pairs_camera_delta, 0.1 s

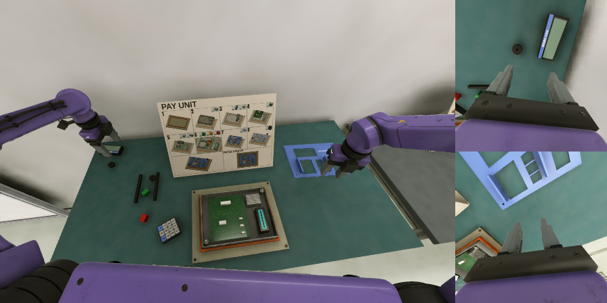R 357 72 588, 0 59 81, 97 19 -14, 39. L -470 -23 689, 1 59 80, 4 -80 59, 72. Base. Camera 634, 0 -59 -81

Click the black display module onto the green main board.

R: position x=+0 y=+0 z=+0 rotation rx=-0.2 ry=+0.1 rz=-0.1 | L: position x=-59 y=-20 z=+32 rotation rx=+0.5 ry=+0.2 rz=+1.1 | base forward=+0 left=+0 turn_left=+0.0
